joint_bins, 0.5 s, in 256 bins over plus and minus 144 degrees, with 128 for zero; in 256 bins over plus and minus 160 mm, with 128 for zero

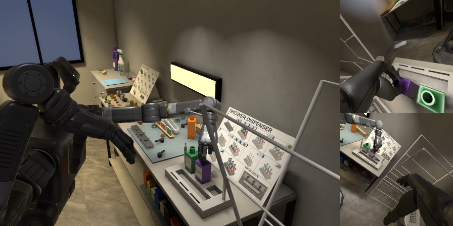R joints 132 74 -57 106 -67 111 -161, 322 -344 431, 0 0 -100, 89 45 0, 96, tips 15 -12 123, 21 106 124, 4 106 125, -13 107 122, -28 104 102. L joints 93 20 -61 50 105 -96 -71, 601 115 157, -1 0 -100, 22 97 0, 18, tips 15 -31 124, 23 -63 125, 6 -64 125, -10 -43 56, -22 -41 51. Torso joints 190. Base. Camera 488 -823 736, -2 93 -37, 100 2 -2

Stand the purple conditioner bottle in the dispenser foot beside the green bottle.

128 128 128 128 128 128 128 255 128 128 128 128 128 128 128 128 128 128 128 128 128 128 128 128 128 128 128 128 128 128 92 127 146 131 129 115 130 128 116 130 128 129 129 128 129 130 128 128 128 128
